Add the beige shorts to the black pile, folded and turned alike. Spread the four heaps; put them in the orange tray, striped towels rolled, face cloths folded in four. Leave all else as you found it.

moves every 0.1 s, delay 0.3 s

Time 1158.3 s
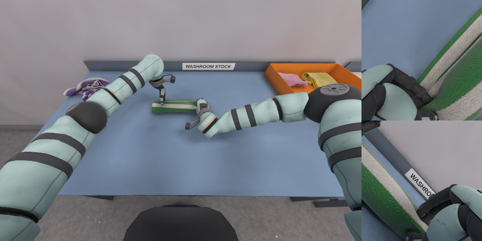C553 R521615354499585553499447585016t513527603i518555604m503557605e584551297 L475613363500588453501453412013t512475605i517450605m503448605e435567299 E500540

Rt501507498i500492498m500494499
R500500501t501504499i500494499m500495499
Rt501503499i500495499m500496499
Rt500501500i500497500m500497500
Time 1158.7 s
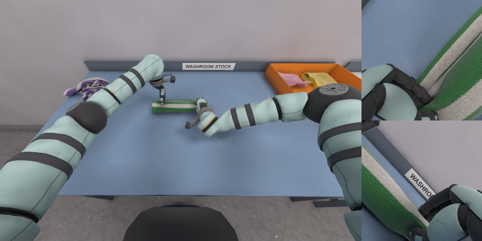C553 R521615355499585553499447585012t513531602i517554604m504555605e584551297 L475613363500588453501453412013t512475605i517450605m503448605e435567299 E500540

Rt500501500
Rt500501500i500498500m500498500
Rt500501500i500499500
Rt500501500
Rm500499500
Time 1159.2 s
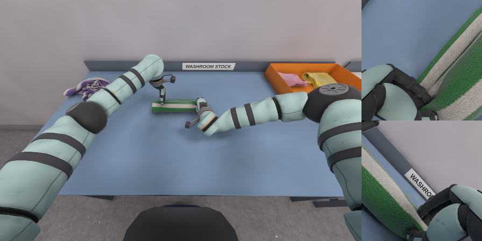C553 R521615356499585553499447585016t513525604i517554605m504554605e584551297 L475613363500588453501453412013t512475605i517450605m503448605e435567299 E500540

Rt500501500 L500499499499500500500i500499500
Rt500501500 L500499500497500500500t500504501i501493501m500494501
L500498500496500500500t500515501i501482501m500483501
Rt500501500 L500498500499500500500t500521500i500476500m500480501
L499497499505500500500t500520499i500480499m500482500
L499496499509500500500t501516498m500489499
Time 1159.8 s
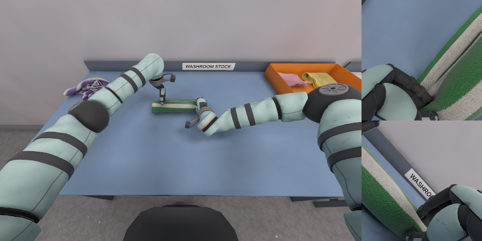C553 R521615356499585553499447585017t513524604i517554605m504554605e584551297 L475613363501587450501450413018t512477605i518447606m503446605e437566300 E500540

L499495499511500500500t501511498
L500493499512500500500t500504499
L500493498513500500500t500498500
L500492497514500500500
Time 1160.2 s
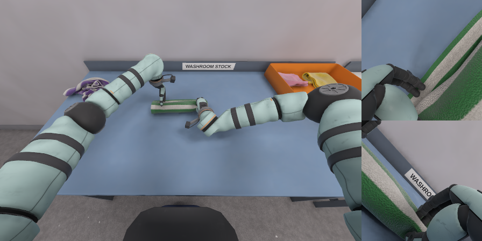C553 R521615356499585553499447585018t513524605i517554605m504554605e584551297 L475612364500591458501458409062t513499604i518425605m503425606e434567299 E500540

L500491496514500500500t500496501
L500489495513500500500
L500488494511500500500
L499488494510500500500
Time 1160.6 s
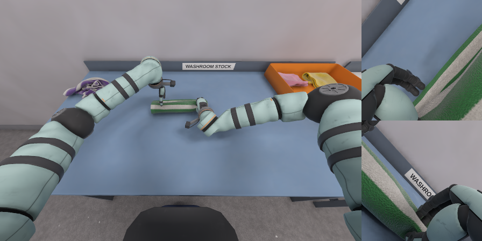C553 R521615356499585553499447585018t513524605i517554605m504554605e584551297 L475609364500598478501478402063t513499604i518424605m503424605e425570297 E500540

L500488493510500500500
L500491489511500500500e487502494
L500494486513500500500e484505492
L500495484514500500500
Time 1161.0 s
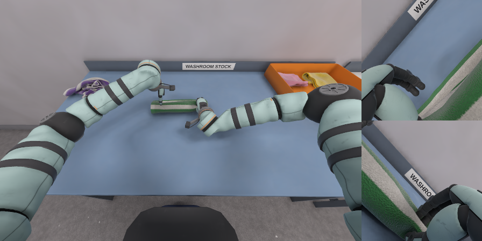C553 R521615356499585553499447585018t513524605i517554605m504554605e584551297 L475605362500600496501496400061t513498605i518424605m503424605e418572295 E500540

L500497483514500500500
L500499486514500500500
L501501489513500500500
L501502490513500500500
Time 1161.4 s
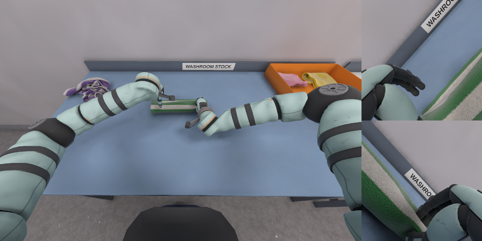C553 R521615356499585553499447585018t513524605i517554605m504554605e584551297 L475602357500599517501517401061t513497605i518424605m503424605e411574291 E500540

L500503490513500500500
L500505492511500500500
L500507494510500501500
L500508495509500501500
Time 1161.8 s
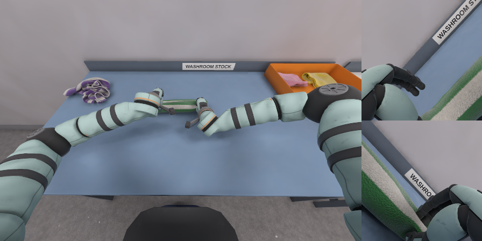C553 R521615356499585553499447585018t513524605i517554605m504554605e584551297 L475603352500593537501537407061t513497605i518424605m503424605e407579287 E500540

L500507496508500500500
L500504497505500500500
L501500498502500500500
L501499499e500497502
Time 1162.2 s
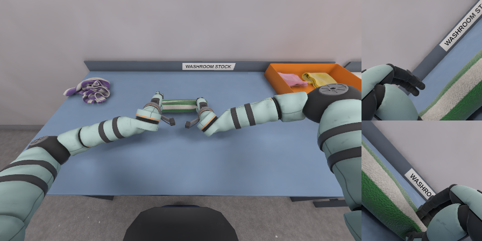C553 R521615356499585553499447585018t513524605i517554605m504554605e584551297 L475606350499586550501550414061t513497605i518424605m503424605e405585283 E500540

hold
hold
L500499500
L500502501
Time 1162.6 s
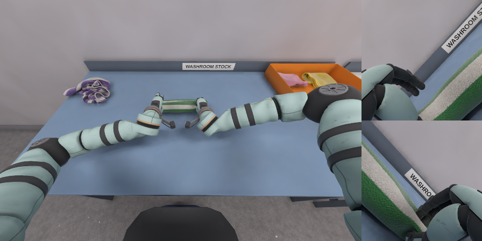C553 R521615356499585553499447585018t513524605i517554605m504554605e584551297 L475607350499585553501553415061t513497605i518424605m503424605e405586282 E500540

L500505501
L500507501
L500508502
L500508502
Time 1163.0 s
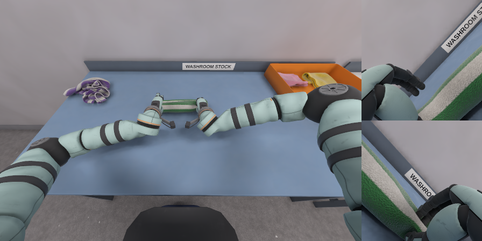C553 R521615356499585553499447585018t513524605i517554605m504554605e584551297 L475608351499585553501553415061t513497605i518424605m503424605e405586282 E500540

L500507501
L500507501
L500507501
hold
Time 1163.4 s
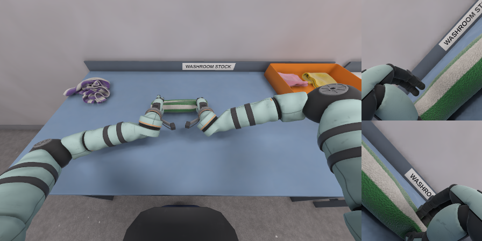C553 R521615356499585553499447585018t513524605i517554605m504554605e584551297 L475612352499585553501553415061t513497605i518424605m503424605e405587282 E500540

Lt500501500
hold
L500501501t500502500
Lt500499500i500503500m500503500
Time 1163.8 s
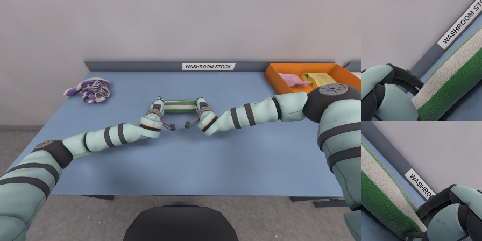C553 R521615356499585553499447585018t513524605i517554605m504554605e584551298 L475614352500585553501553415060t513496605i518424605m503424605e406588282 E500540

L500501501t500493500i500509500m500508500
L500501502t500489500i500512500m500512500
L500501503t500490500i500512500m500512500
L500500502t500490500i500512500m500512500
L500499501t500490500i500505500m500505500
L500499501i500505500m500505500
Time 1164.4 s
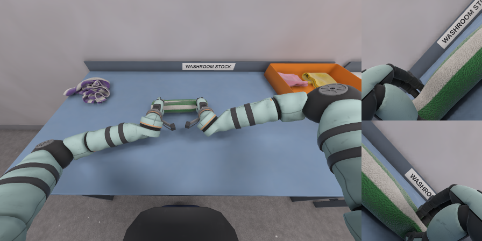C553 R521615356499585553499447585018t513524605i517554605m504554605e584551298 L475615353499585553501553415044t513489605i518433605m503432605e406588281 E500540

L500499502t500496500i500504500m500505500
L500500502t500494498i500506499m500504499
L500500502t502479493i499515496m500509497
L500500502t503469487i499521492m501512495
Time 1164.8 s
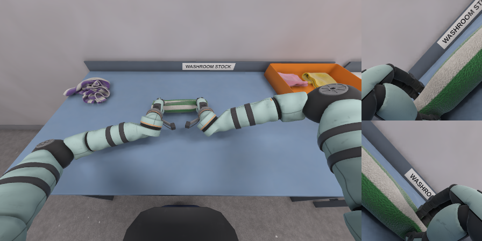C553 R521615356499585553499447585018t513524605i517554605m504554605e584551298 L475615354499585553501553415028t513480605i518440606m503440606e406588282 E500540

L500499502t502476491i499516494m501509497
L500499502t502484494i500512496m500506498e501496503
L500500502t501488496i500510497m500505499
Lt501492498i500508498
